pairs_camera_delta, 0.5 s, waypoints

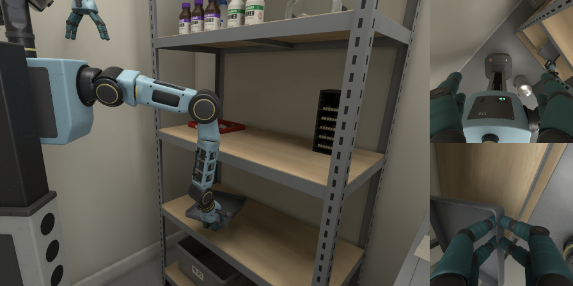R 6 326 1024, 25 69 68, -41 71 -57, 0, tips 19 -8 132, 19 4 129, -19 3 127, -19 -8 132. L -485 -409 966, -2 96 27, 100 2 -1, 112, tips 19 66 131, 19 -66 131, -19 -66 131, -19 66 131. Camera 1235, 2 -96 -27

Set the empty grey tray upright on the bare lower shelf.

R: position x=+43 y=+66 z=+58 rotation rx=-1.7 ry=+12.2 rz=+5.7 thumb thumb_x=+0 thumb_y=+32 thumb_z=-22 index index_x=+0 index_y=-37 index_z=-32 middle middle_x=+0 middle_y=-35 middle_z=-30 ring ring_x=+0 ring_y=+41 ring_z=-37 | L: position x=+0 y=+0 z=+0 rotation rx=+0.0 ry=+0.0 rz=-0.1
